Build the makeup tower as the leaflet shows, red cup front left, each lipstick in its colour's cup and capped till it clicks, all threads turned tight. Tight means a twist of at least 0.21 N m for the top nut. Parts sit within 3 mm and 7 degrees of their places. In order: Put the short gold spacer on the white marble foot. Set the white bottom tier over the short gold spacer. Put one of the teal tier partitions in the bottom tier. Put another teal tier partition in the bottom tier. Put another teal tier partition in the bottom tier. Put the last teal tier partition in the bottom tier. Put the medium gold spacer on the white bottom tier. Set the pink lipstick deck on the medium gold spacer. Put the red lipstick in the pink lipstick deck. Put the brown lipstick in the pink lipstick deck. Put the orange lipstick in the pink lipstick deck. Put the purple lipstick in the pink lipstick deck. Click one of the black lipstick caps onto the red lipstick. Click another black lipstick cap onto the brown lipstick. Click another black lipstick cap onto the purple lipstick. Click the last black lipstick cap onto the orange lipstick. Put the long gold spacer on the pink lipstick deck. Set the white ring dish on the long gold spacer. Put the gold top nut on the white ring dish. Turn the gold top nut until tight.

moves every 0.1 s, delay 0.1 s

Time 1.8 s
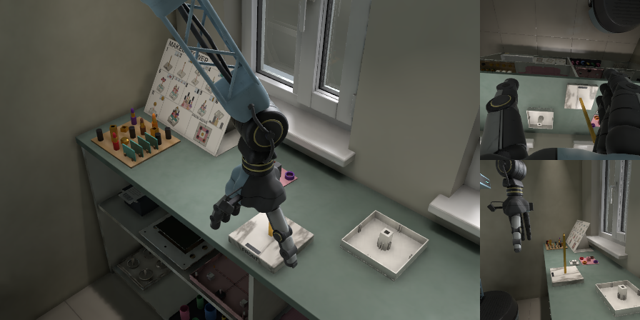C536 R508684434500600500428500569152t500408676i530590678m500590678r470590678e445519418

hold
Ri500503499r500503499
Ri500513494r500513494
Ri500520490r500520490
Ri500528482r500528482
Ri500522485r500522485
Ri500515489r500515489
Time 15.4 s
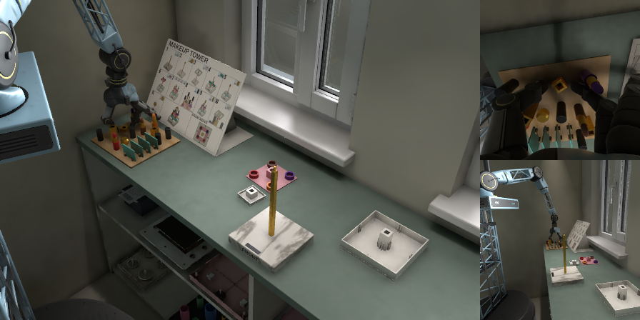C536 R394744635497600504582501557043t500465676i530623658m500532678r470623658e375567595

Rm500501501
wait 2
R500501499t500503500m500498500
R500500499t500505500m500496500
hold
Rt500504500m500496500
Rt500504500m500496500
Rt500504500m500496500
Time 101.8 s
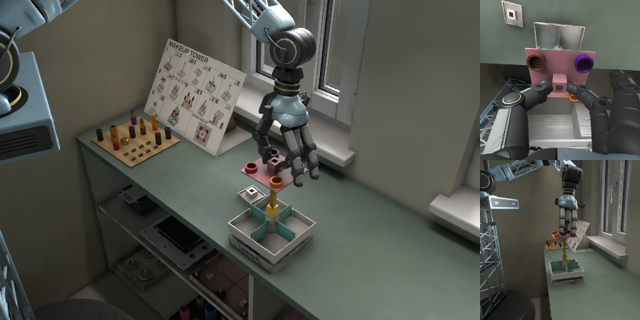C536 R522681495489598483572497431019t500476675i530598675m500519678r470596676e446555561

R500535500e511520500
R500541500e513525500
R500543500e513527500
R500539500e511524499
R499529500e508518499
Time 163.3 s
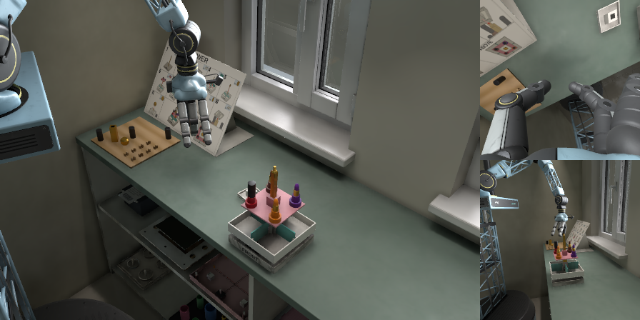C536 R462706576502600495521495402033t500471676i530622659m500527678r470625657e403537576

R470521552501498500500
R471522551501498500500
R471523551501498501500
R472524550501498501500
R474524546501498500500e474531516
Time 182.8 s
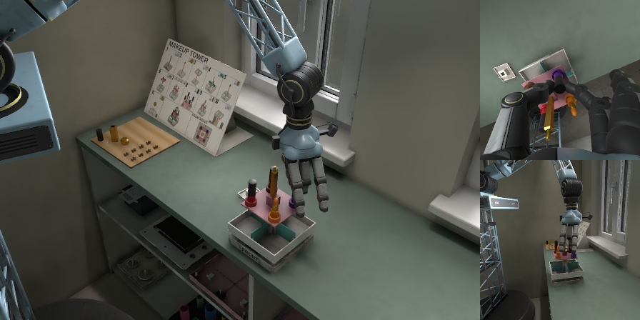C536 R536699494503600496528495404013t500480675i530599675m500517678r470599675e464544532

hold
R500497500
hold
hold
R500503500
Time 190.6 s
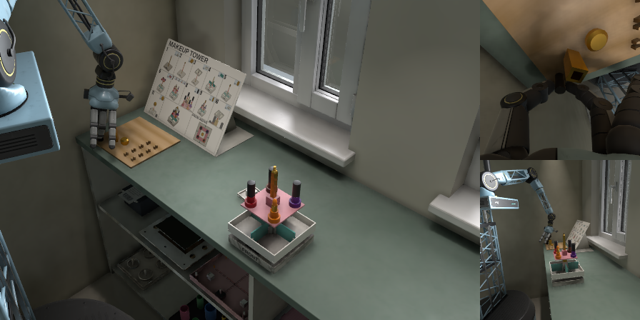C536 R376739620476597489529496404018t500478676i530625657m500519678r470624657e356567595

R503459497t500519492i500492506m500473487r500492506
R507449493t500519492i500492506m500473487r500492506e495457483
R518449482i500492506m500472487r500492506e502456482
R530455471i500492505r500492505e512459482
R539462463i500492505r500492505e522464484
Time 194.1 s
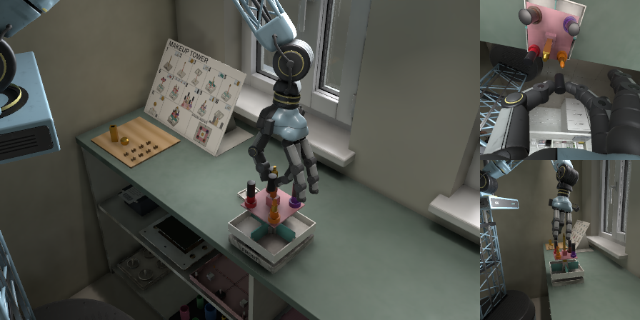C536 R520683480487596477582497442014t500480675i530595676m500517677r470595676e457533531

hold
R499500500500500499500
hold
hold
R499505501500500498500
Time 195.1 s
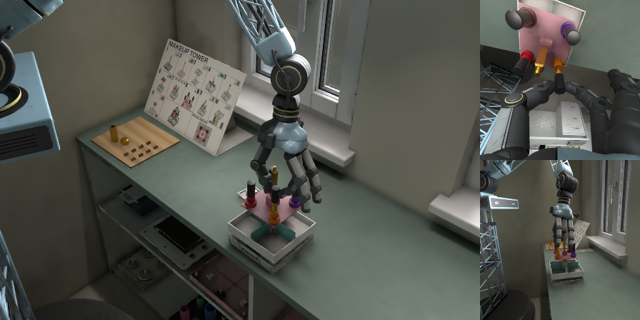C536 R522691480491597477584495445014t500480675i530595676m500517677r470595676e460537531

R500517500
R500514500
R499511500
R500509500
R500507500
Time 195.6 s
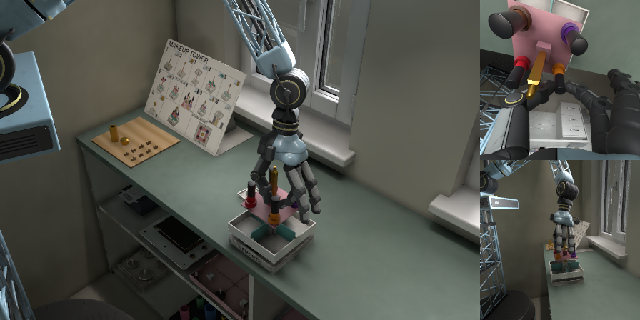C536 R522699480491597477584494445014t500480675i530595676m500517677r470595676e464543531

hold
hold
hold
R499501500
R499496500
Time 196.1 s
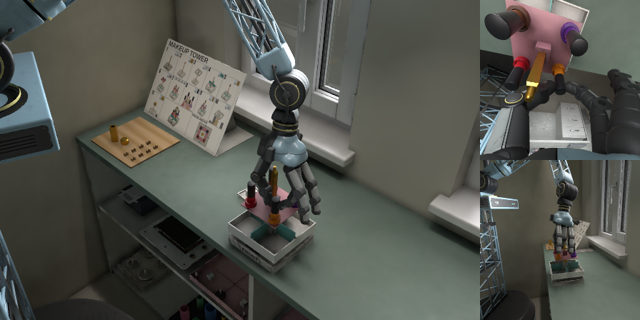C536 R522700480492597477584494445013t500481674i530595676m500518677r470595676e464543531

R499493500
R500490500
hold
R500497500
hold
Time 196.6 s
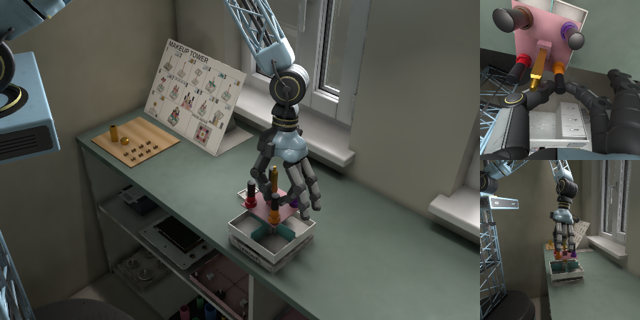C536 R522696481492597477584494445014t500480675i530595676m500518677r470595676e462540531

hold
R500503500
R500506500t500514495i500499500m500478491
R500506500t500505499i500499500m500492498
R500504499t500499500i500501500m500500501
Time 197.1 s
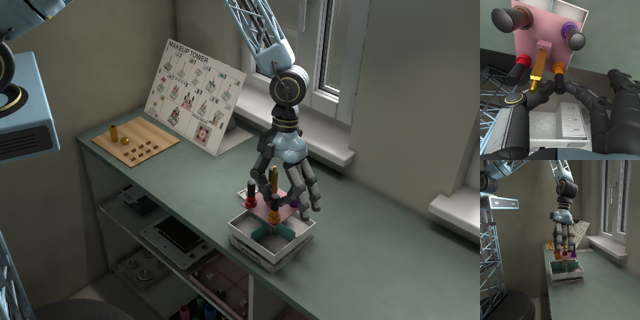C536 R522698481491597477584494445014t500480675i530595676m500518677r470595676e463541531

R500502499i500501500m500501500
R500502500t500499499
Rm500500499
Rt500497499m500502499
Rt500493500i500509495m500507499r500510495
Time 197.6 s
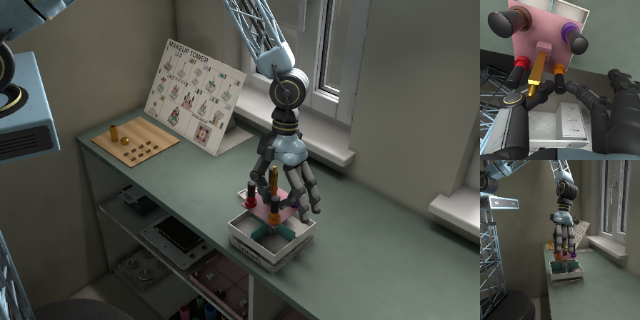C536 R522699481491597477584494445018t500478675i530596676m500520678r470595676e464542531

Rt500491501i500517491m500509500r500517491
Rt500494501i500520488m500506500r500517490
R500495500t500497501i500516489m500503501r500516489
R500485500i500511491m500500501r500514490
R500472500t500499501i500510491m500501501r500513490e487482502
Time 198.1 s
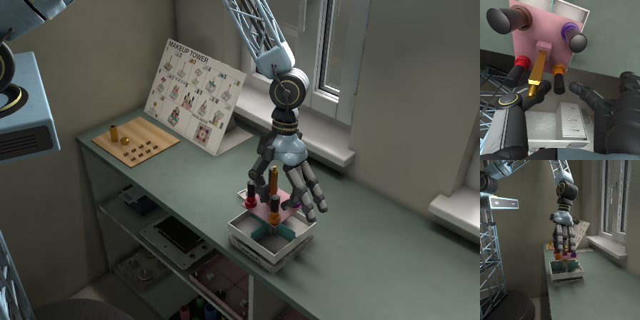C536 R522698481491597477584494445033t500471675i530614665m500528677r470612667e463542531

R498459501500499500500e480473502
R490456510501497500500e472466503
R477462523502495499500i500502499e464463506
R465474536502493499500
R458485542502493500500
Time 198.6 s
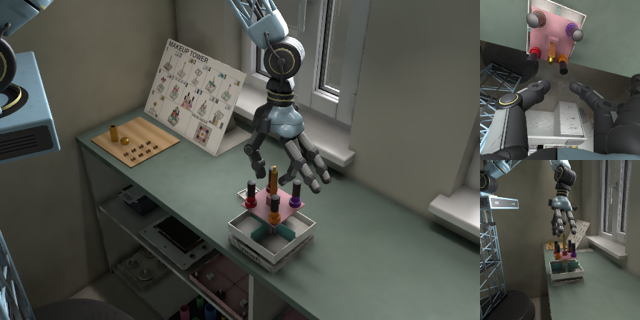C536 R518680485494597478586494449035t500470676i530625656m500528678r470625657e451527532

R456495544502493500500
R456502544502494500500
R455505545502494500500
R455507545502495500500
R456509544502495500500
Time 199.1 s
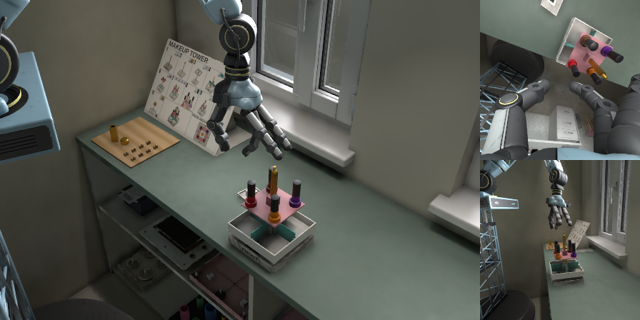C536 R495677508498598481591494459035t500470676i530625657m500528678r470625657e432515539

R457511544502495500500
R457512544502495501500e474498519
R456513544502495501500
R457513543502495500500
R456514542502495500500
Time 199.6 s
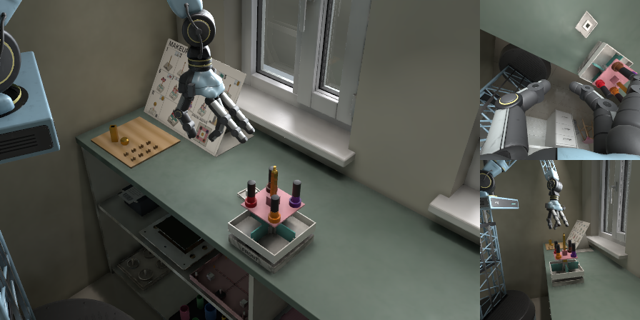C536 R473683532500599484595495468035t500470676i530625657m500528678r470625657e417513549

R457515543502495500500
R457516544503495500500
R457516543503495500500
R458516542503495500500
R458517543502495500500
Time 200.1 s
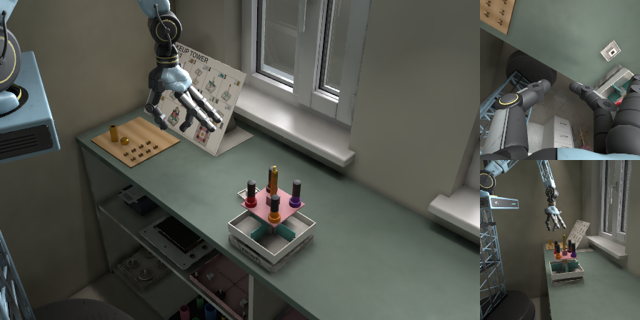C536 R450691555502599487597495476035t500470676i530625657m500528678r470625657e404516558

R458518543502495500500
R457518543502495500500
R458518542503495500500
R458519542503495501500
R459520542503494501500
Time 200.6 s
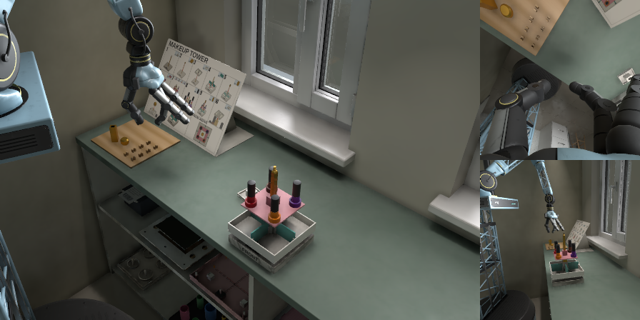C536 R428700578504599491599495485035t500470676i530625657m500528678r470625657e389523570

R459520542503494500500e469520519
R458521541503495500500e467521518
R458522541503495500500e469522517
R460523541503494500500e472522515
R461523540503494500500
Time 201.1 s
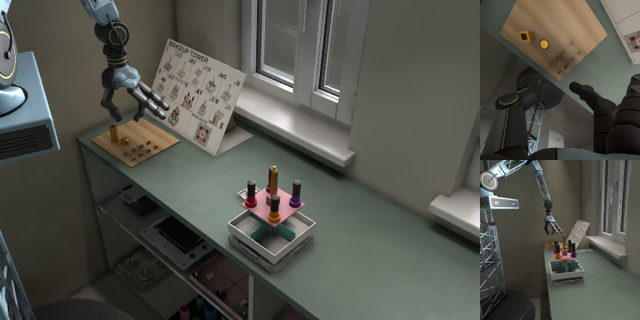C536 R406712600504600495600496495035t500470676i530625657m500528678r470625657e372534580

R464524536503494501500
R471522529503494501500
R481519520503495500500
R488513512502496500500
hold
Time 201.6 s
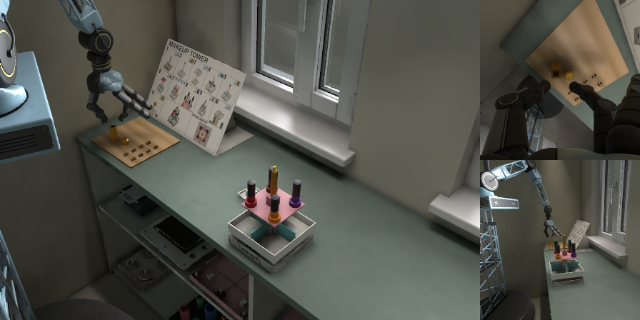C536 R390723617504600499600496505035t500470676i530625657m500528678r470625657e361546587

hold
hold
hold
R501507500
R501514500
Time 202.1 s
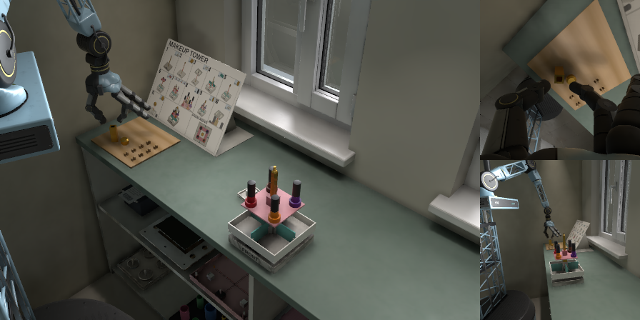C536 R389725619504600500600496507035t500470676i530625657m500528678r470625657e362547587

R501518500
R500518499t500503500m500498500
R500514499t500506500m500494500
R501511500
R500506500t500506500m500494500
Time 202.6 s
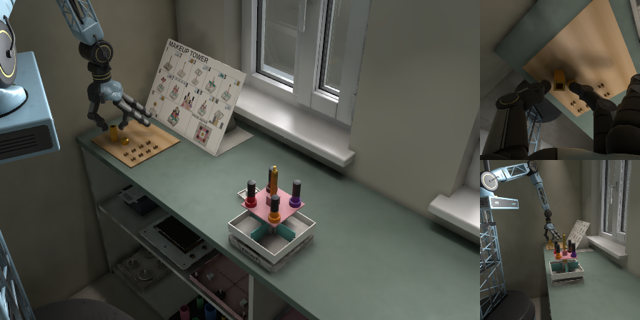C536 R389733619504600500600496507031t500472676i530625657m500527678r470625657e364554591

R500503499t500506500m500494500
Rt500506500m500494500
Rt500506500m500494500
Rt500503499m500495498
R500500500t500507497i500496503m500489495r500497503
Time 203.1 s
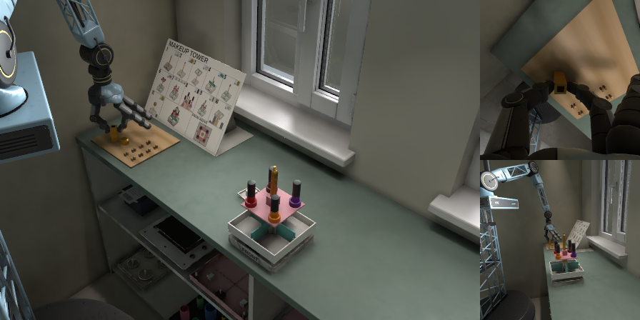C536 R389735619504600500600496507018t500478677i530625657m500520679r470625657e365555591

R500498500t500511495i500493506m500482492r500493506
R500489500t500512495i500493506m500482492r500491508
R501478499500501500500t500512495i500492506m500481493r500492507
R508466493500505500500i500492506r500492506
R517460485500509500500i500492506r500492506
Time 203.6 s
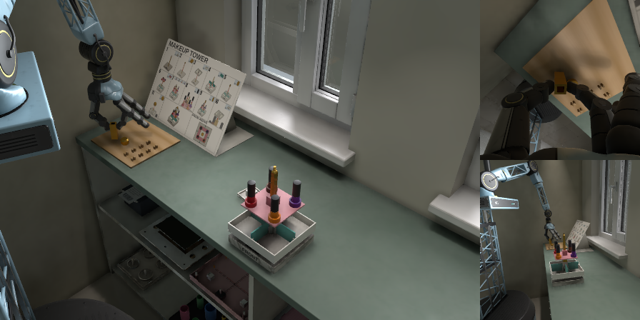C536 R389730619504600500600496506016t500479676i530617663m500519678r470617664e364552589

R528461475500514500500i500492505r500494504
R536466467500518500500i500492505r500494504
R541470463500521500500i500493505r500497502
R542472462499521500500i500492504r500496502
R542474461499522500500i500495503
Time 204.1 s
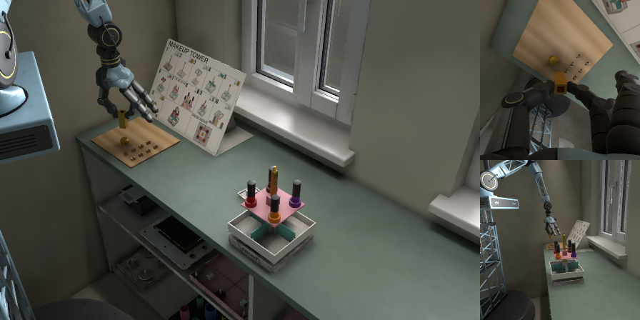C536 R404712605504600500598496480016t500480676i530606671m500519678r470607670e373533580

R542476460499522500500i500500499
R544477460499522500500i500498501r500496502
R544477460499522500500r500495503e521482482
R544478461500522500500e519484483
R543479460500522500500e518487484
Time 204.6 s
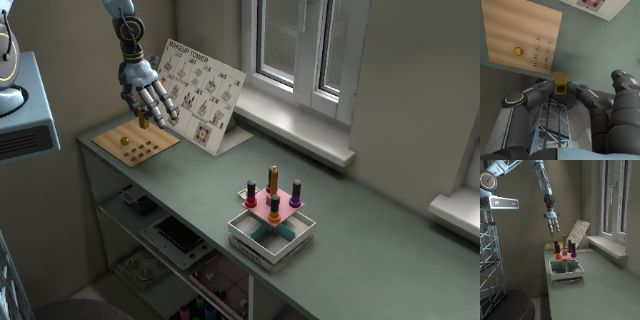C536 R426699584503600498582496443016t500480676i530600674m500519678r470602673e387521569

R544479460499523500500e517488485
R544480460499523500500e517490486
R544481459499522500500e516493488
R544481459499522500500e516495489
R545481460499523500500e516496490
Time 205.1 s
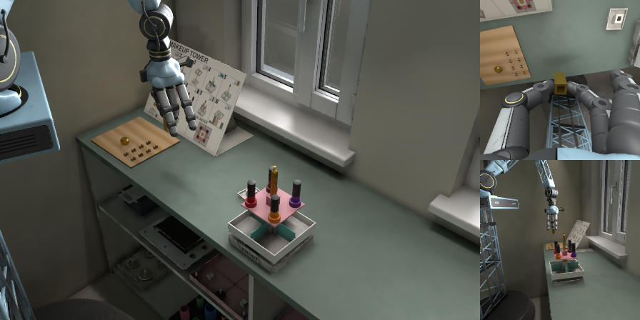C536 R449688563501600497552497415016t500480676i530598675m500519678r470599675e398515560

R545481460500523500500e517498492
R544482459500523500500e518500494
R544483459499523499500e519502494
R545484459499523499500e521505495
R545484460499522500500
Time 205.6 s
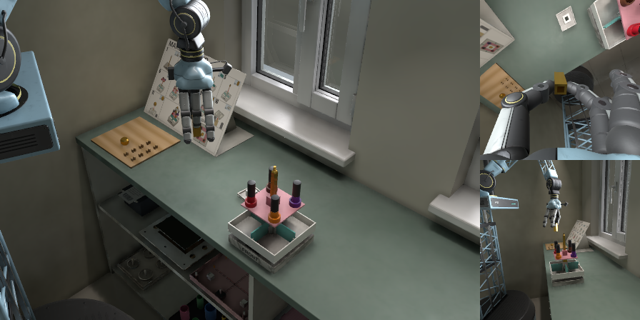C536 R472678541500600497512497401016t500480676i530598675m500519678r470599675e408513555

R545484459499522500500
R545484459499523500500
R545485458500523499500
R545486458500523499500
R546487458500523500500e532518495
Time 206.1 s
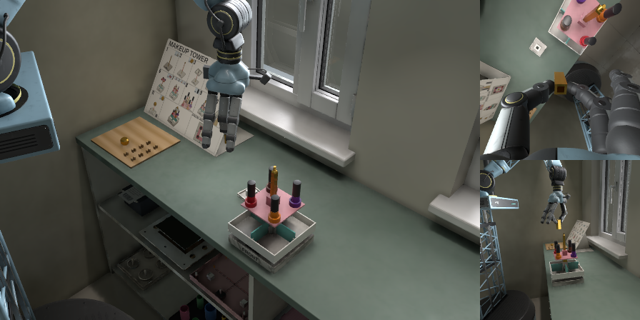C536 R495670519498600497471496405016t500480676i530598675m500519678r470599675e422518551

R545488460500523500500
R541491463500521500500
R536494466499518499500
R527499474499514499500
R518503484500509499500
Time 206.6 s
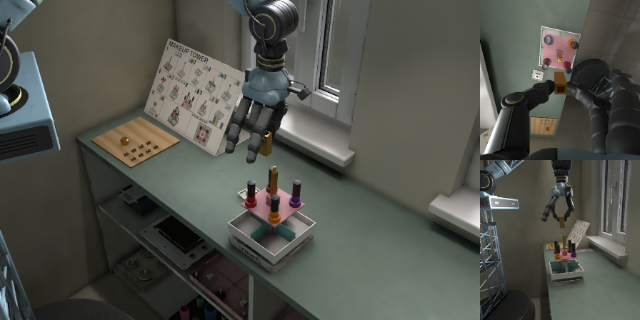C536 R517664499497600497436496423016t500480676i530598675m500519678r470599675e438527547

R509504492
R503501497500501499500
R500499500
hold
hold
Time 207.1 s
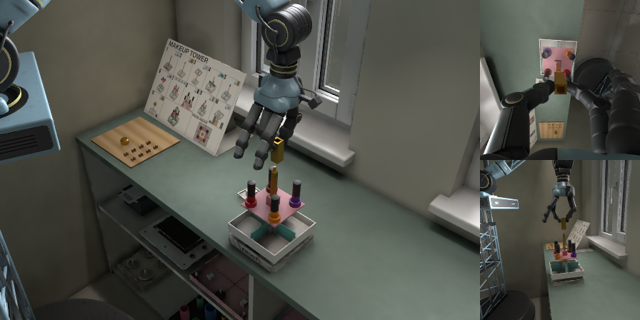C536 R522665494497600498430496429016t500480676i530598675m500519678r470599675e443530545

hold
R499506502499500502500
R499512503497500503500
R500515503
R500514501
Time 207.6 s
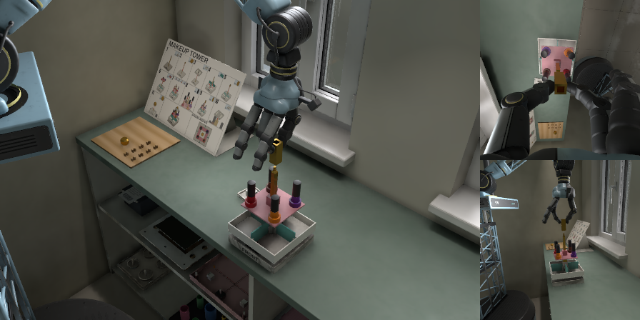C536 R522668495495600496430494429016t500480676i530598675m500519678r470599675e444533547

R499513499e506510504
R499514499e506510503
R500516501
R500518500
R500524499
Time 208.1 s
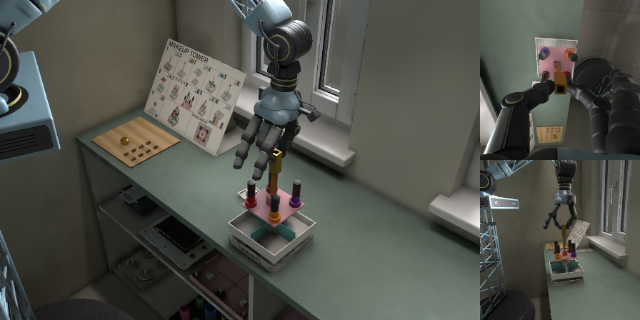C536 R522676495495600495430493429016t500480676i530598675m500519678r470599675e447538549

R500531500
R500533501
R500530500
R500522499
R500516500e506512502
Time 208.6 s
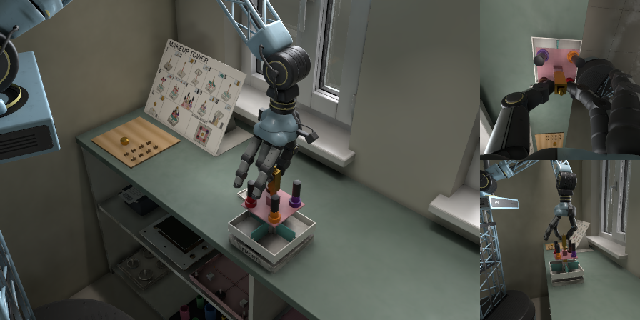C536 R522691495494600495430492429016t500480676i530598675m500519678r470599675e453546548

R500508500
hold
hold
hold
hold
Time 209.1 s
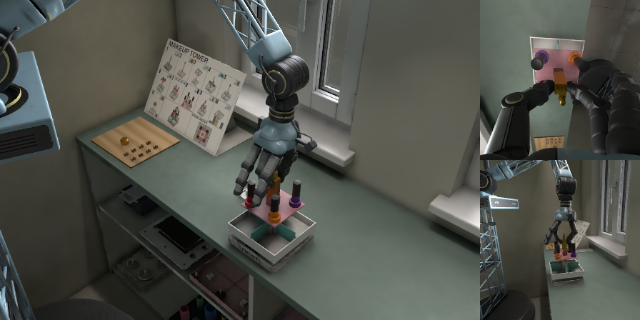C536 R522695495495600495430493429016t500480676i530598675m500519678r470599675e455549549

R500499499t500506498m500490496
Rt500499500m500499500
Rm500501500
R500500500
Rt500499500m500501500
hold
Rt500495500i500502499m500505500r500502499
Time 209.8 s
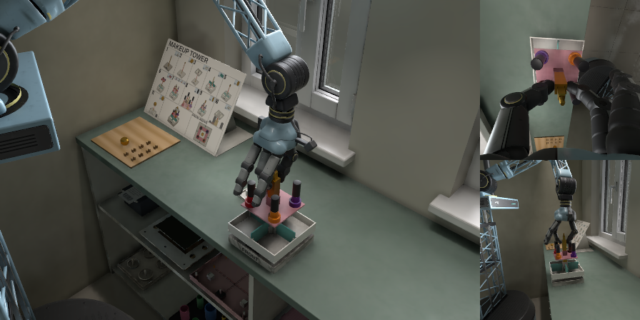C536 R522695495495600495430493429020t500477676i530598675m500521679r470599675e455549549

Rt500492499i500514492m500507499r500513492
Rt500494500i500516490m500506500r500514491
Ri500515490m500503500r500514491
Ri500511492r500513491
R500493500i500511491r500511491
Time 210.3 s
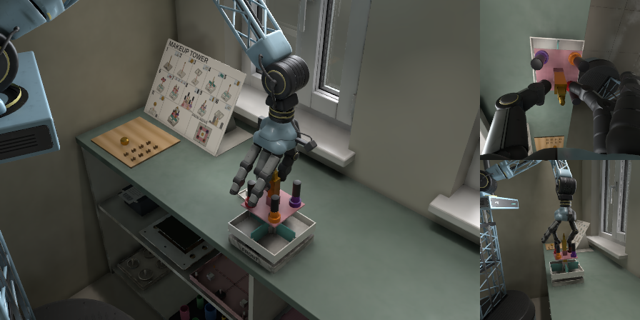C536 R522695495495600495430493429033t500471676i530614666m500527678r470614666e455549549

R500482500
R500469500t500498500i500505496m500501500
R500460501i500505496r500505496
R497463511500501500500
R492475526500502500500i500502498e475487514
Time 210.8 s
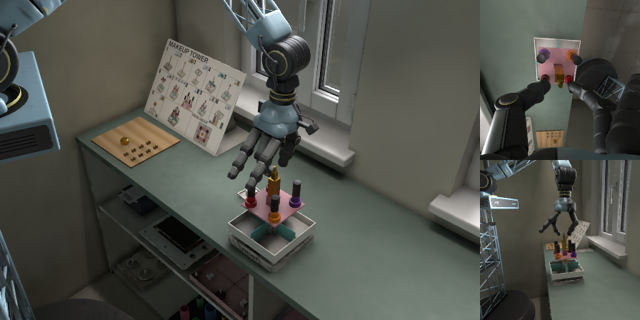C536 R522681496495600495430493429035t500469676i530624658m500528678r470621660e450542548

R489499538500503500500r500502498e479501521
R488525543501503500500i500502498e488515523
R489543541501503500500r500501499e496524522
R490550538501503500500
R489551537501503499500
